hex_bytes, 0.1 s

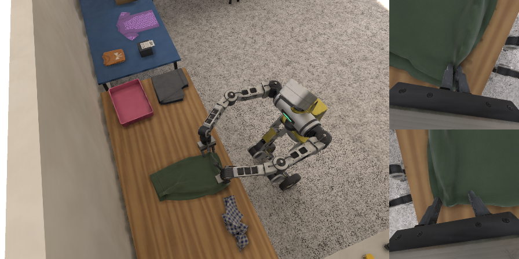R 7 1560 768, 11 97 -23, -90 0 -44, 61. L 86 1558 590, -11 97 23, 90 0 44, 7. Base. Camera 2393, -5 85 52, 100 5 0

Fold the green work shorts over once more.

8047FB8058007EB8037157FD7FF80C800800800F17800800800
